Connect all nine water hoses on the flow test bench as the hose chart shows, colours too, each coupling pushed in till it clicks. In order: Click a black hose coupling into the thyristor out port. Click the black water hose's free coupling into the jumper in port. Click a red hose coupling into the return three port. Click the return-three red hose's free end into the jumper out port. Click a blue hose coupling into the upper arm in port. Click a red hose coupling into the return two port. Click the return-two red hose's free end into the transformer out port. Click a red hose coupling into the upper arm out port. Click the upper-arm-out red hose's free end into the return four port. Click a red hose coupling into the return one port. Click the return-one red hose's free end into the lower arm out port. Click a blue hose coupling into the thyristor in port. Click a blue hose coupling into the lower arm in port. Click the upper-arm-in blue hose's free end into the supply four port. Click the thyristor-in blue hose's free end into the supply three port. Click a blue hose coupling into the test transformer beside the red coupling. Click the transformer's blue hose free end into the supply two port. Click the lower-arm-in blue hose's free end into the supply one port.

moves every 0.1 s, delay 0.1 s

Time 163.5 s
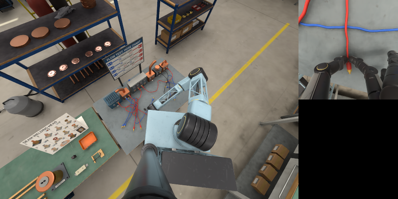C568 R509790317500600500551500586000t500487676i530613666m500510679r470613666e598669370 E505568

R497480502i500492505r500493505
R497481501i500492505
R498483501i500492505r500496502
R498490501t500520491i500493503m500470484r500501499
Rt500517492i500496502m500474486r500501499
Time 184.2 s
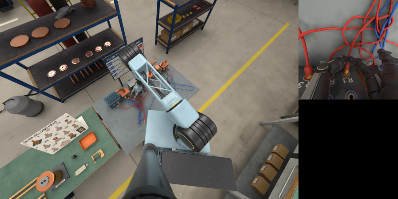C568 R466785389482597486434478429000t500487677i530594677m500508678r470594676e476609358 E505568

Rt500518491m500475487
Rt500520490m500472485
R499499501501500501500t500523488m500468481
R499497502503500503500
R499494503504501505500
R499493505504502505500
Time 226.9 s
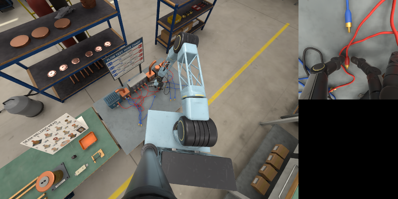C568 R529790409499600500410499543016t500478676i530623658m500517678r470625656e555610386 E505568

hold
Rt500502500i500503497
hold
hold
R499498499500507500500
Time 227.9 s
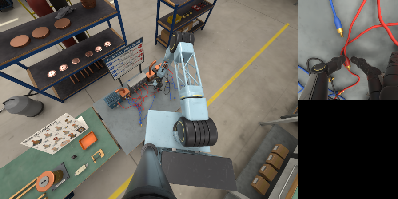C568 R527790406499600500423499564014t500480676i530623658m500517678r470625656e548608386 E505568

R497505497
R499508499
R498507502
R496507503500500500500t500500499
R496508503
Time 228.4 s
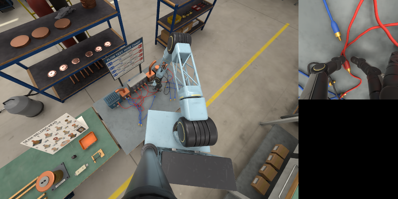C568 R525791406500600500425500566014t500480676i530623658m500517678r470625656e544609386 E505568

R497507501
Rt500499501m500501500
hold
Rm500502501
Rm500502501
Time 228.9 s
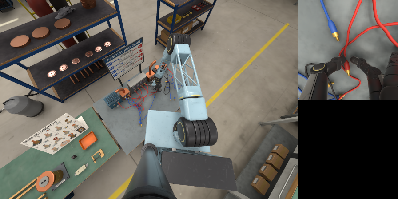C568 R525792406500600499425500567012t500481675i530623658m500516677r470625656e544611386 E505568

R500504500i500501499m500500501
R502503496t500503501m500496501
R504502492
R504503492t500503501i500502498m500495500
Rt500503501m500495500
R501504498t500503501m500495500
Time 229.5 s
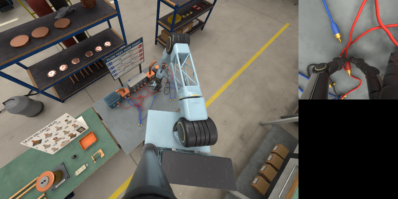C568 R526792404499600500425500567002t500486675i530622660m500512678r470625656e542610386 E505568

R500504499t500503501m500495500
Rt500503501m500498500
Rt500504501m500500499
Rt500505500
Rt500505500
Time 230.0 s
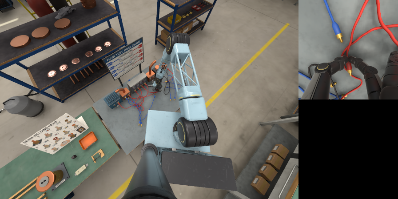C568 R526792404500600500425500567000t500490676i530621660m500510678r470625656e542610386 E505568

Rt500501500
R499503501t500504498i500502498m500491497r500497503
R500498501i500500499r500495505
R501491501i500499500
R503483501t500505498i500499500m500490496
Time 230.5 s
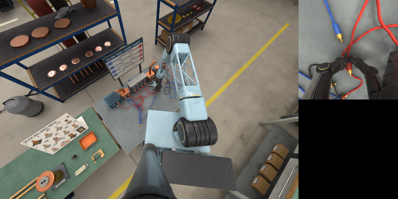C568 R526792404500600499425500567000t500491676i530620661m500510678r470623659e543609385 E505568

R504480501t500506497i500501500m500489495r500497503
R504481502t500507497i500501499m500489495r500495504e513483498
R503485501t500508496i500499500m500487494r500495504e513489499
R502491501t500509496i500496503m500486494r500497502
Ri500494504m500485493
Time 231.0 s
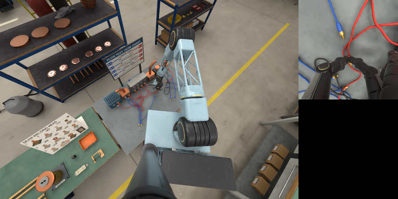C568 R528783404499600500425500566000t500491676i530615665m500509678r470615666e547601384 E505568

Rt500510496i500494504m500484493
Rt500511495i500497502m500483492
R501501499i500498501r500505496
R505504494t500505496i500503498m500489494
R510508490t500495499i500510492m500501498r500513490
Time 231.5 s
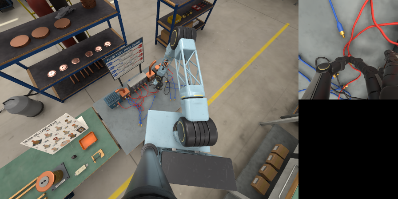C568 R528783404499600500425500566000t500492675i530609669m500509678r470610669e547601385 E505568

R511513489t500488500i500515489m500509500
R510516490t500488501i500512491m500510501r500509493
R506518493t500492501r500505496
R504516496m500503501r500504496
R507510495i500501499
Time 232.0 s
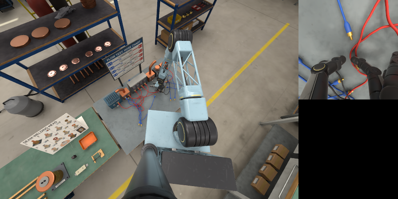C568 R532789400499600500425500566015t500480676i530624658m500518678r470621660e544605385 E505568

R512503493r500504496
R515500490m500499500r500503497
R516500489
R515500489t500501500m500497499
R515500491500500499500m500495498r500503497
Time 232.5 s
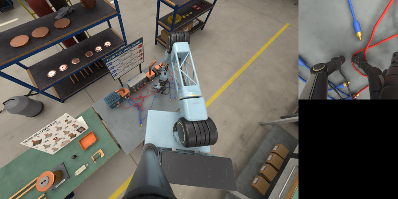C568 R538791396499600500425499566020t500479676i530625657m500522679r470620661e541607385 E505568

R508494497m500491498
R500488506m500487497r500503497
R493487516m500485496r500503497
R489490521m500488496r500506494
R485492525m500491497
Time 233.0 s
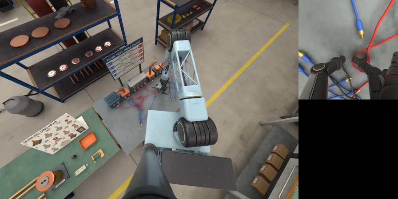C568 R539788397500600500425500566016t500480676i530625657m500519679r470618663e544603385 E505568

R483493525m500499500
R485495522m500505501
R488496518m500506502
R493498511
hold
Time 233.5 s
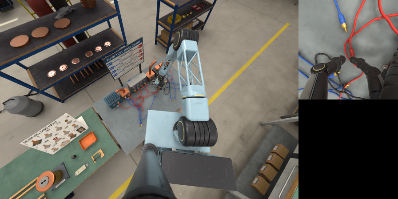C568 R532785408500600500425500566012t500480676i530625657m500515677r470619662e553604385 E505568

hold
hold
R496504497501493500500
R492509495501487500500e494507501
R491513494500487500500e494513502
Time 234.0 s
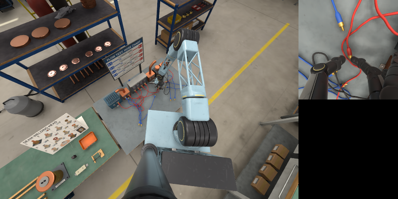C568 R530786409500600500421500562014t500480676i530625657m500517678r470619662e552606385 E505568

R495514497500493500500e494514502
R497509499500497500500
R499504499
hold
hold
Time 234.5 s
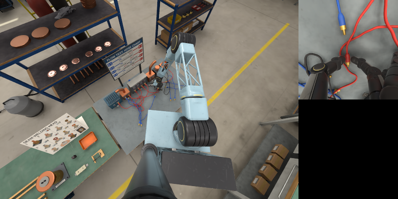C568 R528790408500600500416500554014t500480676i530625657m500517678r470619662e551610386 E505568

hold
Rt500501500m500498500
R500501500t500505500m500495500
R500500500
Rt500505500m500495500
R500498500t500501500m500498499
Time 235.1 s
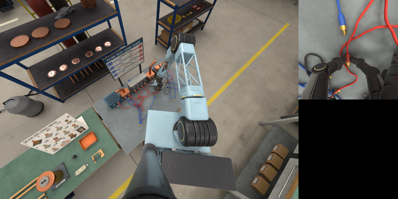C568 R528791408500600500416500554007t500483676i530625657m500514678r470619662e551610386 E505568

Rt500502498i500498502m500494497r500504496
Rt500503498i500495505m500494497r500501499
Rt500504499i500493506m500494498r500499500
Ri500494505r500499501
Ri500495504
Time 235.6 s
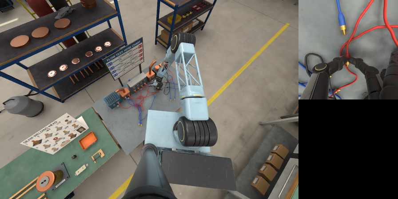C568 R528790408500600500416500554000t500486675i530620661m500508676r470616665e551609386 E505568

Ri500495503m500496499r500502499
Rt500503499i500496503
Ri500496503
R500502500i500495503m500495498r500499501
Ri500497502r500498501
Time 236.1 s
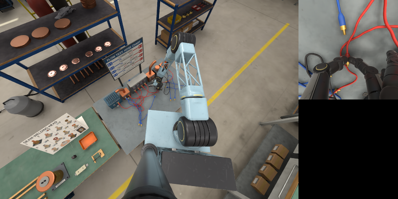C568 R528790408500600500416500554000t500487675i530613667m500508677r470616665e551609386 E505568

R500502504500497500500i500498501r500499501
R501502508500493500500i500498501
R501502512500492500500r500498501
R501502513500492500500r500500499
R500502514501491501500r500501499
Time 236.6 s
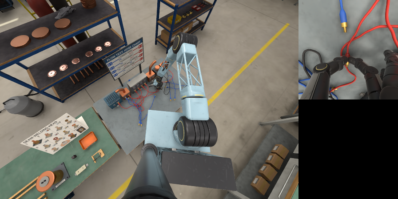C568 R528790410500600500412500547000t500487675i530608669m500508677r470614666e554611386 E505568

R501502513501491501500r500496502
R501502513500491500500
R501502512500492500500
R500502509500495500500
hold
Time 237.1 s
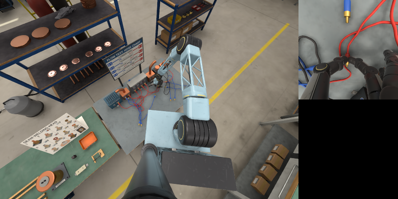C568 R528790416500600500406500534000t500487675i530608669m500508677r470609668e562614386 E505568

hold
hold
R499501503
R497501504
R497497503
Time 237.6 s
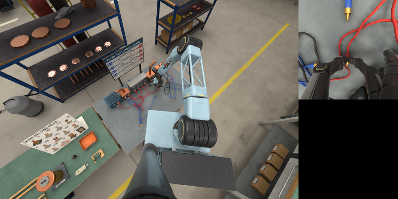C568 R528790418500600500405500532000t500487675i530608669m500508677r470609668e563615386 E505568

R499492500
R500491495501506500500r500499501
R500493489500513500500t500503499i500499501m500495498r500498502
R499495485500517500500t500499501i500517487m500502502r500516488
R500496488500514500500t500502501m500499502e488489499
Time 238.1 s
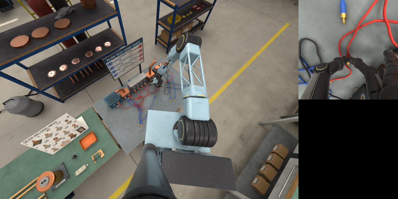C568 R528787414500600500411500546000t500487675i530611667m500508677r470612667e558609386 E505568

R499497494500507500500t500503501m500499501e496494499
Rt500504500i500505496e502501500
Rt500503499i500501500m500495498r500501500
R500500500500500500500t500503498i500498502m500494497r500499501
R499502498500502500500t500500499i500498502m500498499r500499501
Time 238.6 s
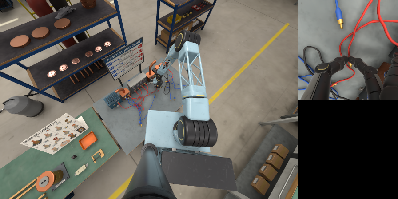C568 R527786413500600501414500551000t500488676i530625657m500508678r470624657e556608386 E505568

R499503496499503500500t500495500i500501499m500506500r500501500
R498505497t500493500m500510500
R498504498
Rt500496500
hold
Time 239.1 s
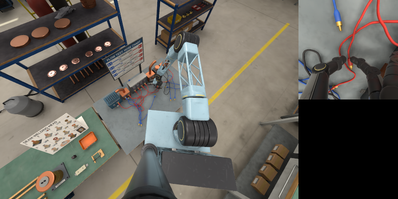C568 R526788411500600500416500554011t500482676i530623659m500516678r470624658e556609386 E505568

R500500500
hold
R499502500
R498507499500499500500
R497511499500498500500
R497512500
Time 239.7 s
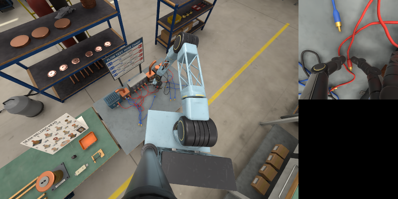C568 R526790411500600499415500553014t500481676i530623659m500518678r470624658e555610386 E505568

R499509501
R500505500
hold
hold
R500501499t500502500m500498500
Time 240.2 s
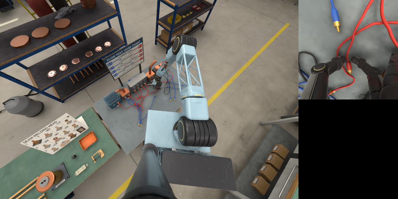C568 R525792411500600500415500552013t500481676i530623659m500518678r470624658e554614387 E505568

Rt500504500m500495500
R499501499i500502498
R499502499t500504500m500495500
Rt500504500m500495500
Rt500504500m500495500
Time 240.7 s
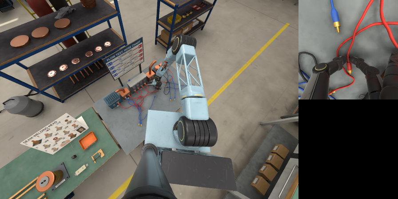C568 R525792411500600500415500552005t500485676i530623659m500513678r470624658e553613387 E505568

Rt500505500m500494500
Rm500493500
Rt500506499m500493499
Rt500510496i500501499m500486494r500499500
Rt500518492i500497502m500474487r500496503
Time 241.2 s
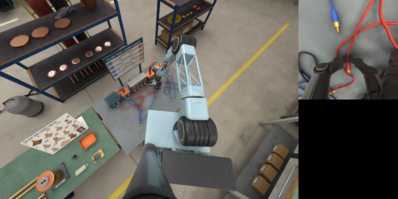C568 R525792411500600500415500552003t500485677i530622659m500510680r470624658e553613387 E505568

R501502499t500525488i500493505m500465480r500493506
R501496499i500492506r500493505
R502489498t500524488i500495504r500494504
R502482498i500498501r500495503
R503480498r500492505
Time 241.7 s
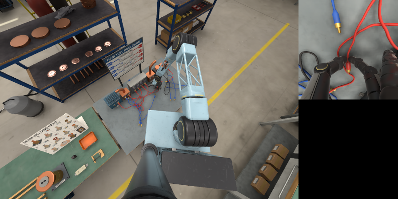C568 R525789410500600500415500552001t500485677i530609670m500510679r470611668e553611386 E505568

R502481498i500499500r500492505
R502484499i500495503r500492505
R501490499i500493504
Ri500493504r500497502
hold
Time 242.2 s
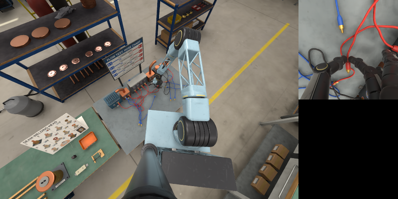C568 R526782410500600500415500552001t500485677i530603673m500510679r470601674e554603385 E505568

Ri500496502r500499500
Rr500501499
R501500501500499500500i500497501r500500499
R505499508501494500500r500498501
R510498516502486502500i500497501r500496502
R513496520504476504500i500497501r500496502
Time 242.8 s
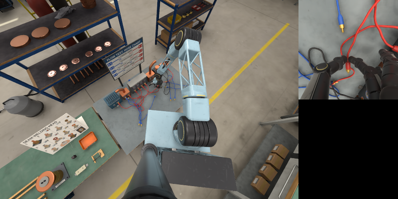C568 R527781412500600500412500547001t500485677i530597675m500510679r470599675e559604385 E505568

R516497519504470505500
R513497517504468505500
R512497516503470506500r500498500
R510497516502471506500
R508498515502473506500r500499500
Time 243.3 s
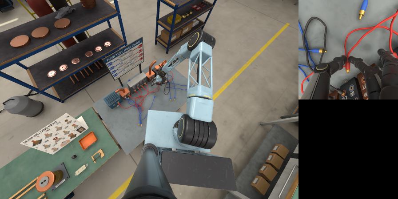C568 R534780421490599503401490497001t500485677i530595676m500510679r470595676e587611382 E505568

R504499516501473506500e554535484
R499502516501473506500e547542485
R496505515500474506500e533546487
R493506515500476506500
R488508516500482504500
